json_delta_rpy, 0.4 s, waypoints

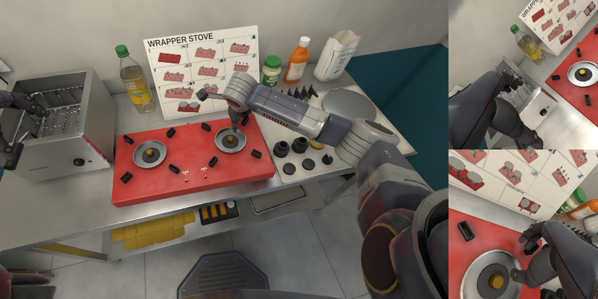R 567 -103 105, -14 -1 -99, 96 -23 -14, 48, tips 15 17 125, 24 83 126, 6 77 125, -10 40 66, -21 39 59. L 423 382 311, 0 0 -100, -98 20 0, 96, tips 15 12 123, 21 -106 124, 4 -106 125, -13 -107 122, -28 -104 102. Base. Head -7 57. Camera 104 -6 666, 53 -7 -84, -12 -99 0

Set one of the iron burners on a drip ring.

{"right": {"position": {"x": -60.8, "y": -129.8, "z": -12.5}, "rotation": {"roll": 0.1, "pitch": -6.4, "yaw": 18.9}, "grip": 0.49, "thumb": {"thumb_x": 0.1, "thumb_y": -1.1, "thumb_z": 0.0}, "index": {"index_x": -0.8, "index_y": -4.9, "index_z": 0.3}, "middle": {"middle_x": 0.0, "middle_y": 0.9, "middle_z": 0.0}, "ring": {"ring_x": 0.0, "ring_y": -0.1, "ring_z": 0.0}, "little": {"little_x": 0.7, "little_y": 0.2, "little_z": -0.3}}, "left": {"position": {"x": -1.2, "y": -1.6, "z": 0.8}, "rotation": {"roll": 0.1, "pitch": 0.0, "yaw": 0.0}}}
